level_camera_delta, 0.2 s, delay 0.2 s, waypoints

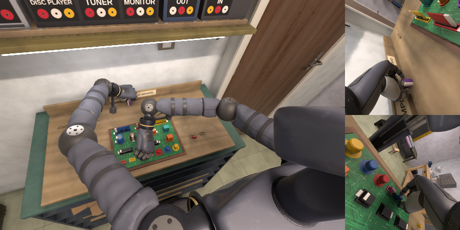R -63 687 304, -39 90 -19, 35 -4 -94, 5, tips 15 32 124, 16 61 126, 7 43 72, -10 41 64, -22 40 58. L -165 687 622, -14 91 40, -94 1 -34, 21, tips 15 -21 125, 15 -72 126, 6 -43 74, -10 -40 66, -21 -39 60. Camera 739, 8 78 62, 99 -11 0

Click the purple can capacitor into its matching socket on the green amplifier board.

R499483498502514493501t500500500i500500500m500501503r500500502l500500500 L500500499500499500499t500500500i500501500m500500500l500500500
